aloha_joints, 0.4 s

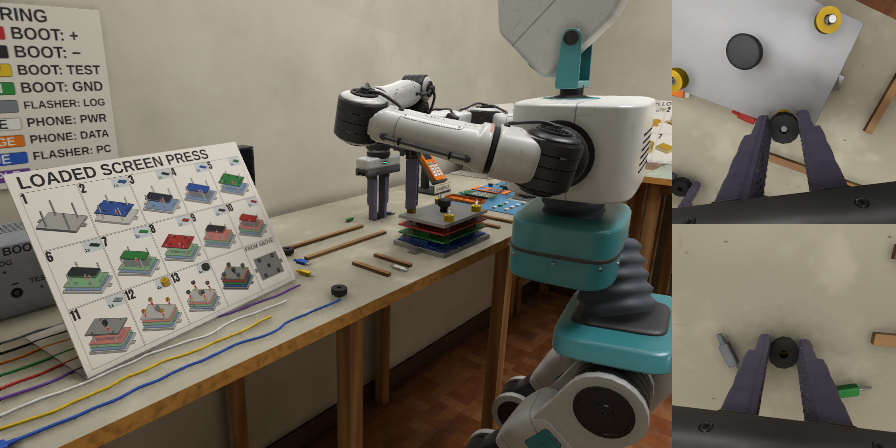R joints 90 18 -88 69 90 -92 -117, 557 -101 14, 0 0 -100, 22 97 0, 28. L joints 102 19 -84 103 -77 97 -74, 387 30 102, 0 0 -100, -35 94 0, 28. Torso joints 283. Base. Camera -136 1072 390, 56 -78 -28, -82 -58 -1
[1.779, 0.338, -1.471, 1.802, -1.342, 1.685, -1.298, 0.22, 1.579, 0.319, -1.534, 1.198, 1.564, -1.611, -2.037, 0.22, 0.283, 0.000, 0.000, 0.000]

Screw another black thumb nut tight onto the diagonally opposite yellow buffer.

[1.728, 0.334, -1.417, 1.798, -1.376, 1.732, -2.258, 0.17, 1.579, 0.318, -1.534, 1.196, 1.564, -1.611, -2.038, 0.18, 0.283, 0.000, 0.000, 0.000]
